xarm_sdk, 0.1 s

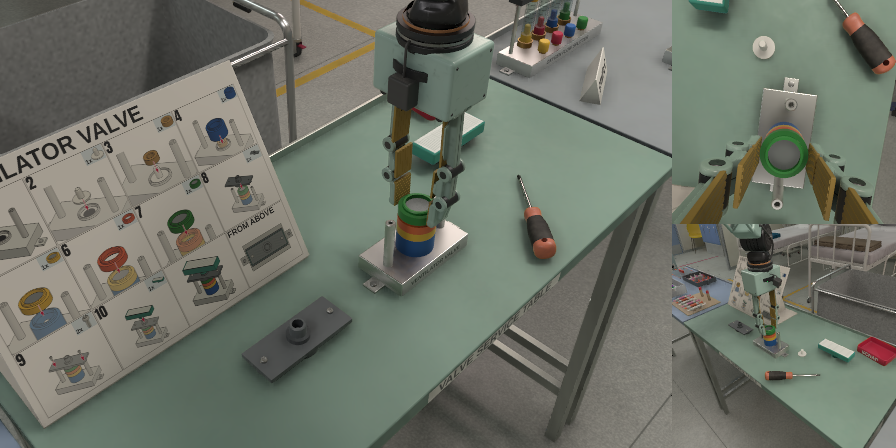R 839 435 114, 0 0 -100, -100 1 0, 55. Camera 379 1066 736, 53 -54 -66, -71 -70 0
arm.set_servo_cartesian([838.6, 435.3, 113.6, 179.9, 0.0, -90.6])
arm.set_gripper_position(266)

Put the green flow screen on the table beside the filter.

arm.set_servo_cartesian([838.6, 435.2, 117.0, 179.9, 0.0, -90.6])
arm.set_gripper_position(230)
